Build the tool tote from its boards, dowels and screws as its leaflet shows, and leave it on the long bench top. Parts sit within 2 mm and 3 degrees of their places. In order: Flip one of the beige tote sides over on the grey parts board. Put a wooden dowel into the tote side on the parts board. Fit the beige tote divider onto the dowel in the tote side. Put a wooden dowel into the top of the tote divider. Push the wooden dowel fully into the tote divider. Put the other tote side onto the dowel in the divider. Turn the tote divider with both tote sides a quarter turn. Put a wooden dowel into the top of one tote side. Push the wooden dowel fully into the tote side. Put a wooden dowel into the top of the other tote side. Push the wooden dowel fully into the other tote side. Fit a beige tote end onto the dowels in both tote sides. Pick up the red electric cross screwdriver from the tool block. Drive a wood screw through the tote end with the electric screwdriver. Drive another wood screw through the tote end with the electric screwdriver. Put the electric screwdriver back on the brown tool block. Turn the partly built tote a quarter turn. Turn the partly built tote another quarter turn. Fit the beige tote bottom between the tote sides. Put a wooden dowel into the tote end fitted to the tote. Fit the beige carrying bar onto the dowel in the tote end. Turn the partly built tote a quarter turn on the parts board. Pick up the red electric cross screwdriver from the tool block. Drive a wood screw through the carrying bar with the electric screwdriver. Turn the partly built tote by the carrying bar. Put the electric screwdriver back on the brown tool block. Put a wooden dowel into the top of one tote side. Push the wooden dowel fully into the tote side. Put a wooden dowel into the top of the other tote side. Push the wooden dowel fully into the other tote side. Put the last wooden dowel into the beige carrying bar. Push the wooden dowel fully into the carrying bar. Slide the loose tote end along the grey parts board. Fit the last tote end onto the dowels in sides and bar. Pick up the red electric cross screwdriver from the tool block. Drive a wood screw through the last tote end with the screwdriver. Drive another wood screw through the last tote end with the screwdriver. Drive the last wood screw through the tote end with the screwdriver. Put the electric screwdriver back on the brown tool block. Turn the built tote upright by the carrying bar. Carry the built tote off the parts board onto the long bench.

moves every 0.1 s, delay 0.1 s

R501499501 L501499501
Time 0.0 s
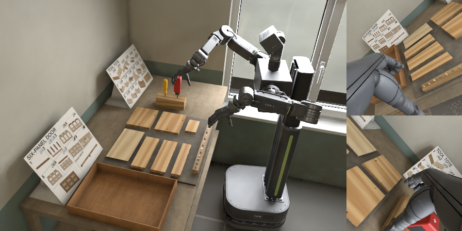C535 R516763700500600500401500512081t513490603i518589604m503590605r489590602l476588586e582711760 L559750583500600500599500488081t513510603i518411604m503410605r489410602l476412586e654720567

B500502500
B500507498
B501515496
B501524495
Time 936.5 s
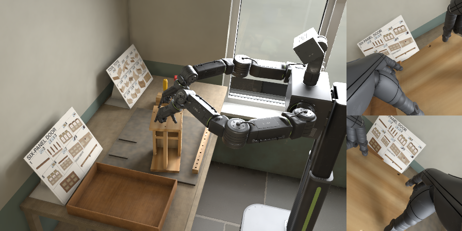C535 R496748616498599483400500509060t513490603i513587605m505536562r492534555l482533550e591707651 L493748586502598517600499491060t512511603i513413604m505463563r492466555l482467550e564710517

hold
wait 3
R503501502 L502500501
R502503502 L502503501
R502505501 L502505501
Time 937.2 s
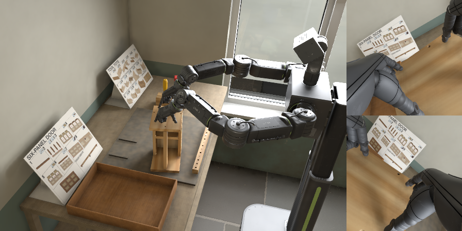C535 R496748616498599483400500509060t513490603i513587605m505536562r492534555l482533550e591707651 L493748586502598517600499491060t512511603i513413604m505463563r492466555l482467550e564710517

R502506501 L502506500
R502507501 L502506500
R502507501i500502499 L502507500
R502509501i500502499 L501508501i500498499
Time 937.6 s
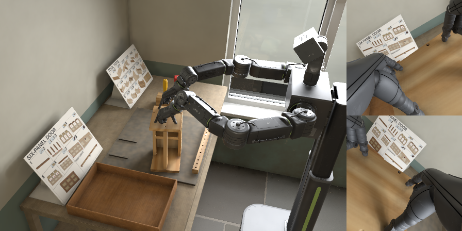C535 R496750616498598483400500509060t513489603i513587604m505536562r492534555l482533550e591708651 L493749586502598517600500490061t513511603i513412604m505463563r492466555l482467550e564711517

R501510501i500502499 L500510501
R501512501i500503499 L500511501
R500513501 L500512501
R500515501 L500513501
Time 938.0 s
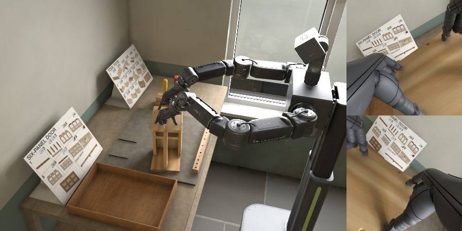C535 R497751616498598483400500509060t513490603i513588604m505536562r492534555l482533550e590709650 L493751586501598518600500490062t513511603i513412604m505463563r492466555l482467550e564712517

R499516501i499501499 L500515501
R498517501 L500517501t500499500i499498499
R498519501t499503501i499500500 L500519501
R497521501t498503501 L499521501t500498501
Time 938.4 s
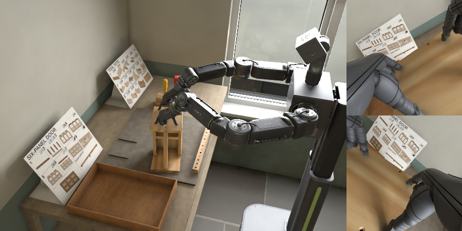C535 R497751616499598482400500509063t514487602i513590603m505536562r492534555l482533550e590710650 L494751586502598518600500490062t513512603i513411604m505463563r492466555l482467550e564713517

R496503501500500500500t498504501 L496503501500500500500
R496502501t497505501i498498500 L496502501
Rt497505501i498497501 Lt499496501i499501500
Rt497505501i498497501
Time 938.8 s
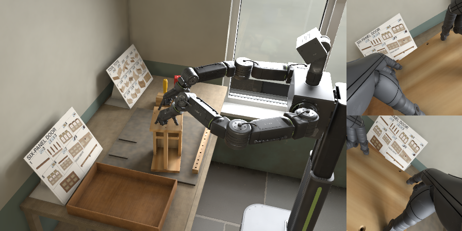C535 R497751616499598482400501509064t514487602i513591603m505536562r492534555l482533550e590710649 L494751586502598518600500490063t513513603i513411604m505463563r492466555l482467550e564713518

Rt498506502 Lt499494502
Rt498506501 Li500497499
hold
Ri500498501 Li500497498
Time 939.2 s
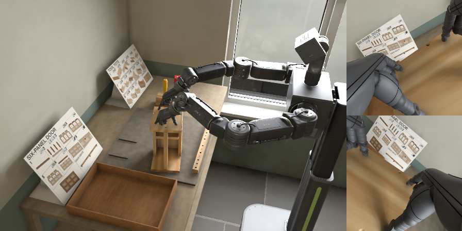C535 R497751616498598482400500509062t512488603i512589604m505536562r492534555l482533550e590710650 L493751586502598518600500490060t513511603i512413604m505463563r492466555l482467550e564713517

R501502501501500500500t499506501 L501502500499499500500
R500501501 L501500500t498497501
R499496500t499504500 L501496500
R499491500 L501490500i500497498
